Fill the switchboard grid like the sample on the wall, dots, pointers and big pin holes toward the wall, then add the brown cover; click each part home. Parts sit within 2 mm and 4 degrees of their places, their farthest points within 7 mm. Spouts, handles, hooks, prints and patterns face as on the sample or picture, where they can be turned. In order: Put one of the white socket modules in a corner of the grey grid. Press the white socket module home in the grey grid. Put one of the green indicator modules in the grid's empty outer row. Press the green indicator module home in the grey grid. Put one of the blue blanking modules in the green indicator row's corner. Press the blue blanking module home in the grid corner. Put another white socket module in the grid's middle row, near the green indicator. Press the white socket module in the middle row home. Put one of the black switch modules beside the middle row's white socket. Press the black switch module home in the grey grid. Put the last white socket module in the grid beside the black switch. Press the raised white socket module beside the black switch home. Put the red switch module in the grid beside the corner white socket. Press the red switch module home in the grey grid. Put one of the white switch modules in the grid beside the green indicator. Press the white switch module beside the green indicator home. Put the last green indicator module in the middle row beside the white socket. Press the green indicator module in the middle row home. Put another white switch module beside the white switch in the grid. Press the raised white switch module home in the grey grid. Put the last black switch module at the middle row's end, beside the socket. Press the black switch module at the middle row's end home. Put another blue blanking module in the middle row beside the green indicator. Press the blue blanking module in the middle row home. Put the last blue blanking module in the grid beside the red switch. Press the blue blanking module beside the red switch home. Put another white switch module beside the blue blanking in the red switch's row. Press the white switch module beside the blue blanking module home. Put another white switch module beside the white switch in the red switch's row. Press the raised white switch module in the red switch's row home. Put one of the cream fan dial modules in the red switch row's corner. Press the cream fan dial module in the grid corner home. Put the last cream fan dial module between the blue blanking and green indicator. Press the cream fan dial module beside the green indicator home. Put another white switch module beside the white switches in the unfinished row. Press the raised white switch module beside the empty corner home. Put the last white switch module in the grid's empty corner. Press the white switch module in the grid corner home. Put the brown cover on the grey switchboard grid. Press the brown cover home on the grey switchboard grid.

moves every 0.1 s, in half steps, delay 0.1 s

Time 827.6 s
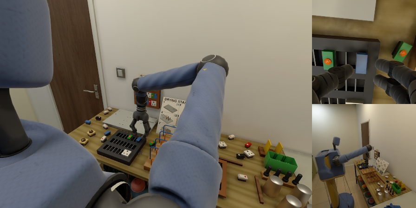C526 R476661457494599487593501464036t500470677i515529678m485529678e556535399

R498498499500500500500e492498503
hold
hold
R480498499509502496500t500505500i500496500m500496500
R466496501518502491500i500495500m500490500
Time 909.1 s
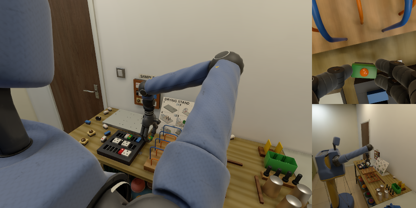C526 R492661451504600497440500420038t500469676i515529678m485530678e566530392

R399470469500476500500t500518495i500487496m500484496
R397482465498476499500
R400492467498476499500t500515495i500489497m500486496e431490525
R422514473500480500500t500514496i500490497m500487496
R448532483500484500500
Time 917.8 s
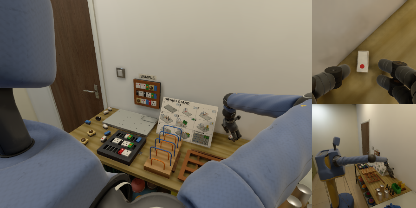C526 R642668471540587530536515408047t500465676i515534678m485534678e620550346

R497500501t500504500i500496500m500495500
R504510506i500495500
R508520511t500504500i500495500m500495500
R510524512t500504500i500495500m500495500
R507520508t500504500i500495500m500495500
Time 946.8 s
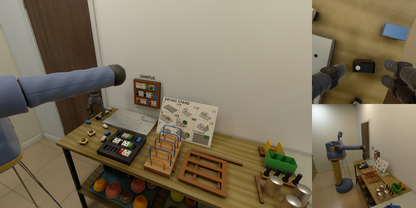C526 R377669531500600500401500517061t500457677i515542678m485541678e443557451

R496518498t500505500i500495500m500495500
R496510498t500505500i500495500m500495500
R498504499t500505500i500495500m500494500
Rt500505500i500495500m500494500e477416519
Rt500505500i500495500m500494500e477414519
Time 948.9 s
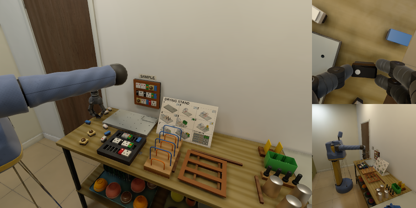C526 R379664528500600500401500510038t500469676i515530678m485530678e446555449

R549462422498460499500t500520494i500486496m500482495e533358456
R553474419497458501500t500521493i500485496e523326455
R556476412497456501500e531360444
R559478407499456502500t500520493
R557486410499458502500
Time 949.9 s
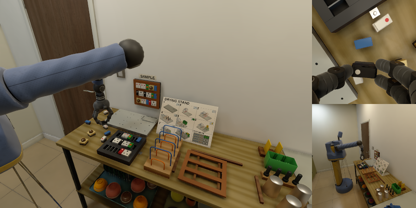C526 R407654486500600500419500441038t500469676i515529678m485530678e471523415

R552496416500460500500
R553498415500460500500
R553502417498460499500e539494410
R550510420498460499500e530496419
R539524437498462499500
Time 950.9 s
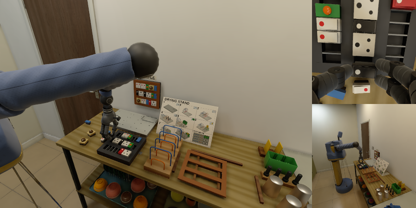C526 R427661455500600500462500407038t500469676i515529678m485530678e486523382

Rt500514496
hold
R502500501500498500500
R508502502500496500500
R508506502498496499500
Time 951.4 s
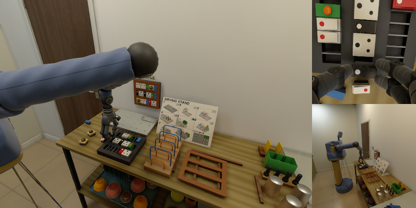C526 R428661456500600500463500407038t500469676i515529678m485530678e486523382

R504512502
R497516501
R498514499
R498512499
R498512499
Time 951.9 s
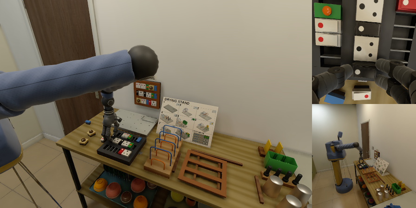C526 R429665456501600499464499407038t500469676i515529678m485530678e486526384

R496518500
R496528500t500516495i500488497m500485496e501520507
R496528500i500489497m500486496e502518505
Rt500518494i500488497m500485496
Rt500520493i500486497m500483495
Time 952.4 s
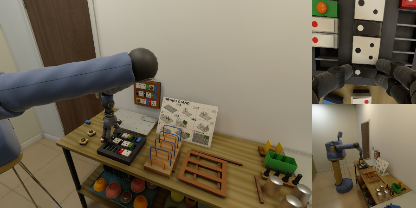C526 R429669456501600499464499407038t500469676i515529676m485530678e486528385

Rt500521493i500485497m500482495
hold
R497508501t500510497i500492499m500491498
R497502501t500499500i500499500m500499500
R497498501t500498500i500501500m500501500
R497496501t500497500i500503500m500503500
R498478499t500497500i500504500m500504500
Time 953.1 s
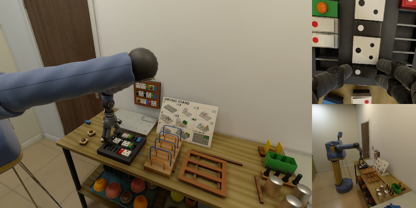C526 R429669456501600498464499407041t500467676i515531676m485532678e486528385

R496450498499500502500t500497500m500504500
R489442477494500504500t500497500i500503501m500504500
R475460440488500505500t500497500m500502500e504474471
R475486435488500505500
R486502466i500501501
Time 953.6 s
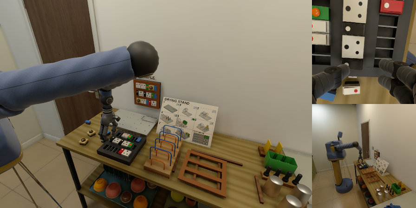C526 R426660448498600494465493407050t500463676i515535677m485537678e486522381

R497512496i500501501
R499520506
R499528506
R499534506
R500528504
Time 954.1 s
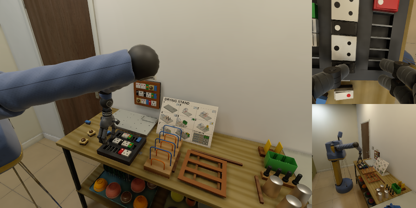C526 R426665447497600492464491407050t500464676i515537678m485537678e487525381

Rt500496502
Rt500494503
R496518495t500492504
Rt500491504
R496500500494502504500t500480504i500508500m500508500
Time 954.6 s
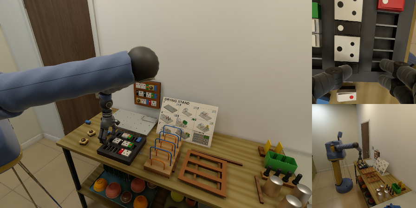C526 R426665448498600495464495407046t500468674i515537678m485537678e487526381

R495468506494506504500t500477504e493478505
R489446526496514500500t500476503i500508500
R479442545499526497500t500495500
R470462559500534496500t500505499
R469484565502538496500t500509498
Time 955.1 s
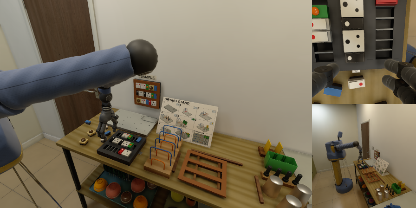C526 R424656454497600494452494413076t500446678i515545678m485544678e485521384

R469498570502538496500
R469504570504538497500e478514561
R468510571505536496500
R467516569505536496500
R472530555505536496500
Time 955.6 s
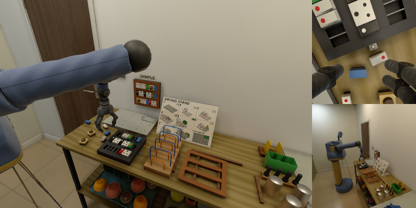C526 R416657473499600497425497434069t500453676i515545678m485544678e479523400

R479544537505534498500
R489544517505548498500e499546515
R495524504503572499500e504532500
R497504501501592498500
R496496498499598497500
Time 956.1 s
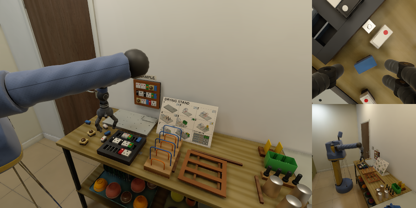C526 R413666480500600500403500477069t500453676i515545678m485544678e477532408

R496498498499600497500
R496498500498600499500e510526489
R497498501500598500500
R497496501499598497500e510522489
R498498499498600499500
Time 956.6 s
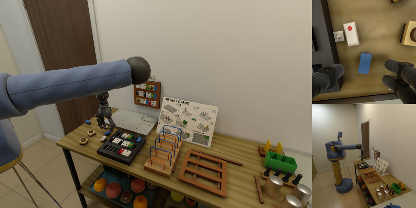C526 R413665480500600500421500562069t500453676i515545678m485544678e479538406

R496498500498600499500e505520494
R498500499498600499500
R496498500499598497500
R496498498499598497500e506522492
R497496501499586497500
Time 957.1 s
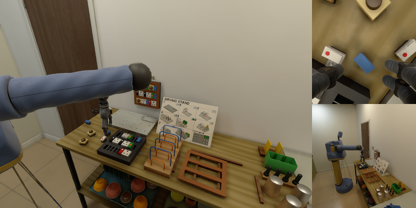C526 R413666480500600500499500600069t500453676i515545678m485544678e480544405

R497498501500556500500
R496500500500530500500
R498498499500518500500
R498496499500516500500
R498498499500516500500
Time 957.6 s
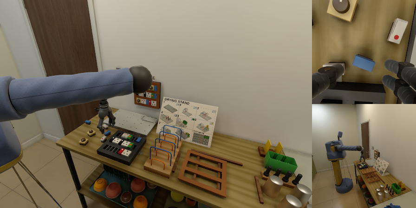C526 R413666480500600500539500592069t500453676i515545678m485544678e481547404

R497498501501516498500
R497498501501516498500
R496496498500516500500e499502497
R496498498500516500500
R498498499500516500500
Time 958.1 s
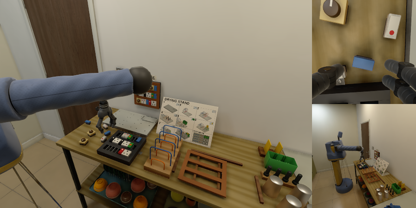C526 R413666480500600500552500586069t500453676i515545678m485544678e481548404

R497496501500516500500e503518495
R495500502500514500500e506570488
R497500501500514500500e506610479
R501502498e504590479
Re500538491
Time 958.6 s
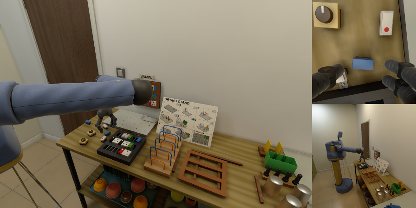C526 R413666480499600500563500578069t500453676i515545678m485544678e482560401

R497496501500500500500
hold
hold
hold
hold
R494516499t500505500i500495500m500495500
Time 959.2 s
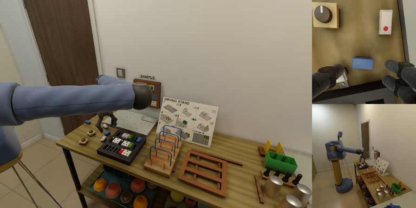C526 R413666480499600500563501578069t500453676i515545678m485544678e482564400

R492534498499502497500
R492538498t500505500i500495500m500495500e494540504
R493526501t500505500i500495500m500494500
R494516499t500505500i500495500m500494500
R496508498t500505500i500495500m500494500
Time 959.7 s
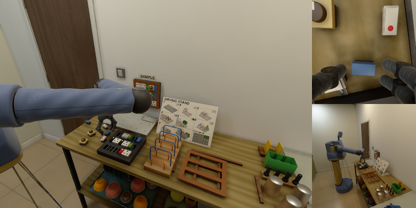C526 R413673480500600499564500577058t500459676i515540678m485539679e481570401

Rt500505500i500495500m500494500
Rt500505500i500495500m500494500
Rt500505500i500495500m500494500
Rt500505500i500495500m500494500
Rt500499500i500495500m500499499
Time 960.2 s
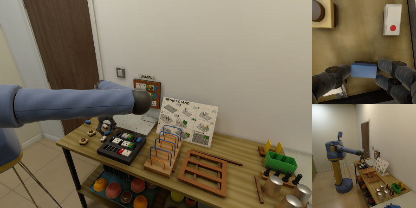C526 R412674480500600500564500577043t500466677i515533678m485531679e481571401

Rt500499500i500495500
R500492500t500506499i500497499m500494498
R511462497t500515496i500492497m500488497e512468486
R527432491t500523493i500487496m500484496e518434478
R552428473500498500500t500522493i500486496m500483496e528400454
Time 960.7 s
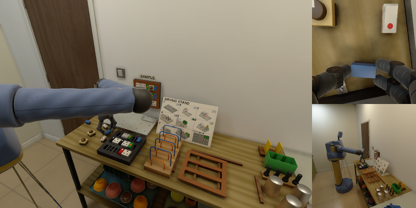C526 R414669479500600500564500577039t500467677i515529678m485528678e482569400

R573444450500494500500t500518494i500488496m500486496
R585460435500488500500t500518494i500487496m500484495
R586472432500484500500t500520494i500485496m500483495
R590476434500482500500
R588478433498482499500t500520493
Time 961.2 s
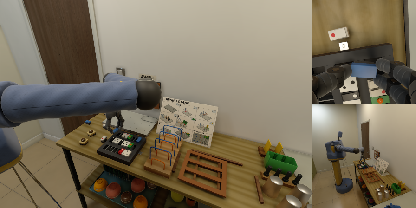C526 R435658465500600501556499583038t500468676i515529678m485528678e490553380

R586480432498482499500
R586484434500484500500
R588492433500484500500
R587500435500484500500
R573518445498486499500
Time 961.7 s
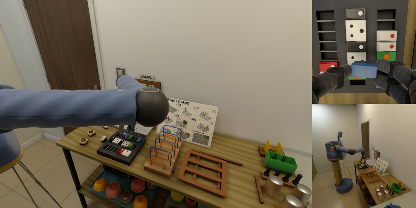C526 R458655447500600500543500590038t500468676i515529678m485528678e495551351

R553530457499490497500
R525522477
R506506492
hold
hold
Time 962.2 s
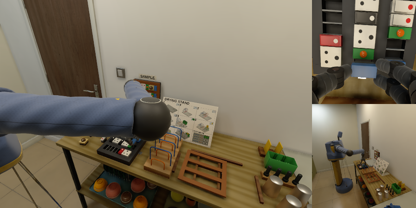C526 R468660440500600500537500593038t500468676i515529678m485528678e495554339

Re496398516
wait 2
R499500497e501498498
R500504496e502490496
R499512497e503490499
R496518498e502496501
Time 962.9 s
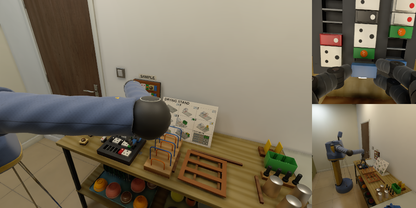C526 R469660439501600500537500593038t500468676i515529678m485528678e495553339

R498520499
R498518499
R498516499
R497514501
R496522500
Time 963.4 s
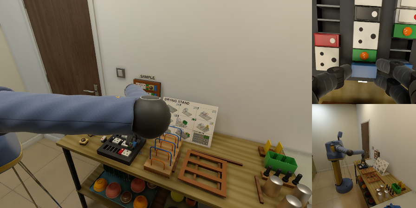C526 R469666439501600500537500593038t500468676i515529678m485528678e495553340

R496526500
R496522498
Re498440521
Re499438524
Re499438524
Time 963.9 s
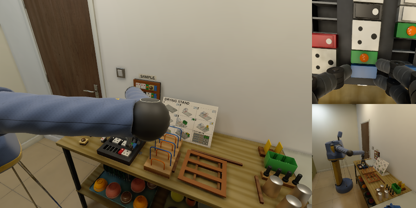C526 R469669439501600500537499593038t500468676i515529677m485528678e495555340

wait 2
R496504498t500515496i500489497m500488497e500498504
R496498498t500505499i500496499m500496499e502484505
R496496500t500499500i500501500m500501500e502480505
R496490498t500498500i500502500m500502500
R497470501503500499500t500497500i500503500m500503500
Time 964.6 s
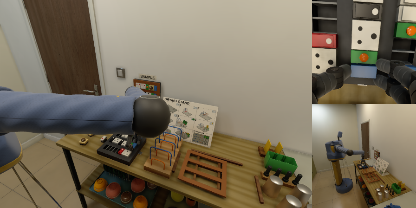C526 R469669439501600500537500593040t500467676i515530678m485529678e495552341

R499452506506500496500t500497500i500504500m500504500e498444490
R510454539511500497500i500504500m500505500e498446508
R521470569513498496500i500504500m500505500e499474524
R516492553
R503508515t500499500
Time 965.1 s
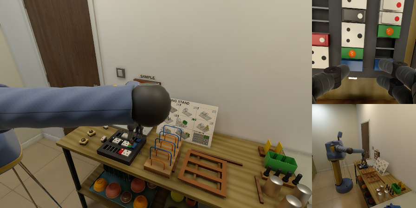C526 R471661447503600507537493593049t500463676i515535678m485534678e495544342

R496516494
R496518491503502499500
R495526493
R493532492t500499501
R494530495
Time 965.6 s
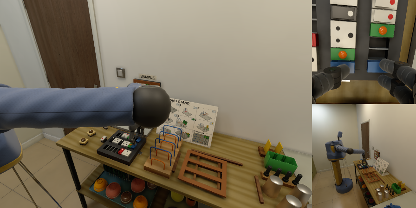C526 R472664448503600508537491592050t500464675i515536678m485536678e495546342

R496522498t500495503
Rt500493503
Rt500493504
R494514499505498498500t500487504i500504500m500504500
R481482502504488497500t500481503i500509500m500509500e500492491
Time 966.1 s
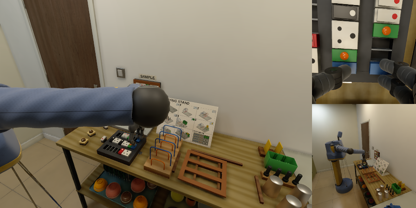C526 R472666447503600506537493593047t500466674i515536678m485536678e495547344

R461450505504476497500t500478503e499474493
R435432518504468497500t500487500e497464514
R409438528499464497500t500501499e496464547
R397454544498462499500t500506499e489448587
R392476548496462498500t500506499e487450596
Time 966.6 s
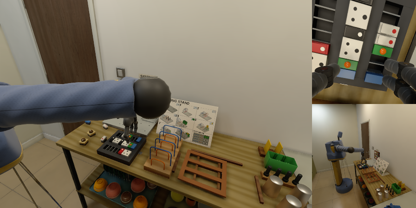C526 R460655451503600508517492598075t500447677i515545678m485545678e494540349

R393490551496462498500e484474602
R394496549496462500500e481494603
R395498552497462501500t500501500e477494603
R395502552498462499500e471496606
R396504555498460499500e465502608
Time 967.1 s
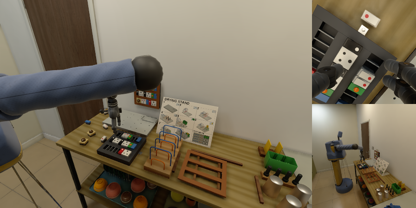C526 R433653464502600505482495598069t500453676i515545678m485545678e489532377

R398504558497462501500e462504606
R400510559497462501500e458510604
R399510561498462499500e454510604
R403512563500462500500e446508602
R404512565499462502500
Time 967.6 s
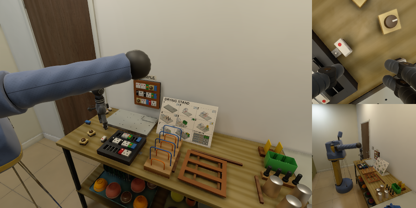C526 R407655479502600503449498586069t500453677i515545678m485545678e478532407

R407516567497462501500
R406516569499462502500e435514592
R406520569500462500500
R408518570500462500500
R408520570500462500500e424516583
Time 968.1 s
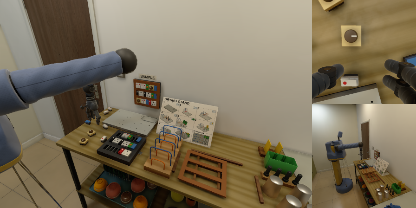C526 R383660497501600501423500564069t500453677i515545678m485545678e460534434

R411518569499464502500e423510575
R423518559499468502500
R438516547500474500500
R464508527502484501500
hold
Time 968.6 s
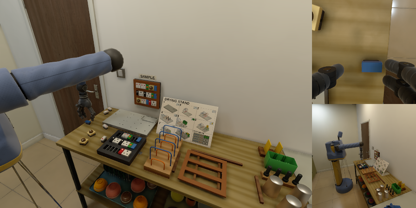C526 R362665514500600499407501538069t500453677i515545678m485545678e440537453

R498498499
hold
R497500501t500504500i500496500m500496500
R495514504t500505500i500495500m500495500
R493530505t500505500
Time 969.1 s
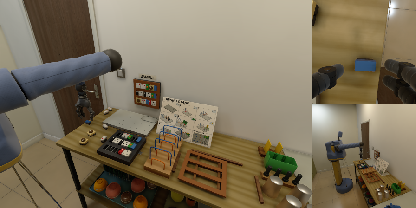C526 R361666515500600500406500535068t500454677i515545678m485545678e439538454

R494534504t500505500i500495500m500495500
R496528500t500505500i500495500m500495500
R498518499t500505500m500495500
R498510499t500505500i500496500m500495500
Rt500505500i500496500m500495500
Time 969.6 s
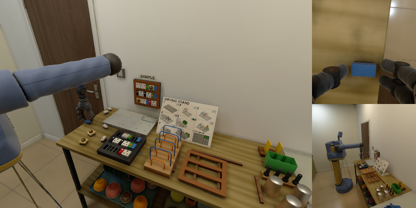C526 R360673516500600500406500535053t500462677i515537678m485537678e438543455

Rt500505500i500496500m500495500
Rt500505500i500496500m500495500
Rt500505500i500496500m500495500
Rt500501500i500496500m500499500
Ri500496501
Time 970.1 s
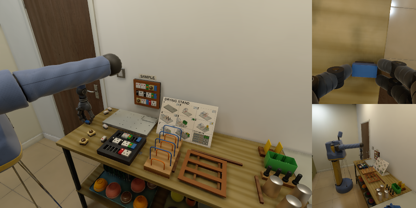C526 R360673516500600500406500535041t500468677i515532678m485532678e438544455

R499492497t500508498i500496499m500494498
R508464488500496500500t500517495i500491497m500488497e510470489
R521434477500488500500t500520494i500488496m500485496
R541430456500476500500t500516495i500489497m500487497
R559444438500468500500
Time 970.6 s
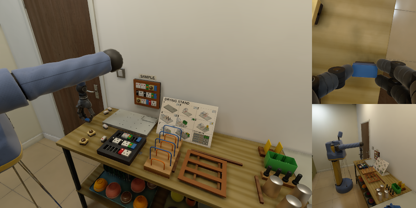C526 R363665513500600501405500530038t500470676i515531678m485531678e440538453

R570460428500464500500t500517494i500488496m500486496
R574470425500462500500t500519493i500486496m500484495e566462428
R573478423498460499500t500520493i500485496m500483495e562462426
R573482423497460501500e563466420
R572484425497462501500
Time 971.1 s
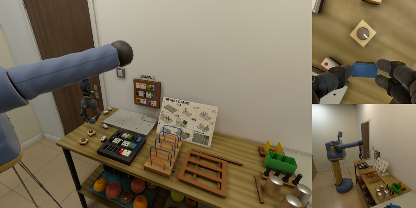C526 R382657493500600501400500496038t500470676i515531678m485531678e457526435

R573484423498462499500
R573486423500462500500
R575488424500462500500e555482405
R573492423500462500500e548482406
R572492425498462499500
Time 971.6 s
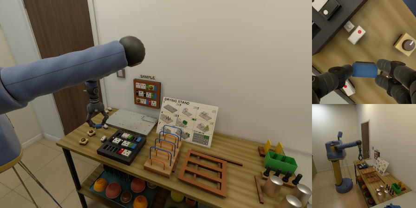C526 R402654473500600501407500462038t500470676i515531678m485531678e473520411

R573494423498462499500
R574494421500460500500
R574496421500460500500e539494388
R574498421498462499500e533494391
R574498425498462499500e530498389
